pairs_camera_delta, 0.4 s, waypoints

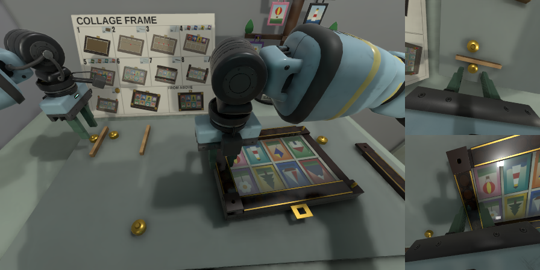R 42 61 370, -1 71 70, 99 -10 12, 30. L -328 -18 469, 1 71 70, 5 70 -71, 40. Base. Camera 372, 0 -71 -70

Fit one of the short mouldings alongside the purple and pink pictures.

R: position x=+1 y=+0 z=+1 rotation rx=+0.0 ry=-0.4 rz=-0.3 grip=-5 | L: position x=+0 y=+0 z=+0 | base forward=+0 left=+0 turn_left=+0.0
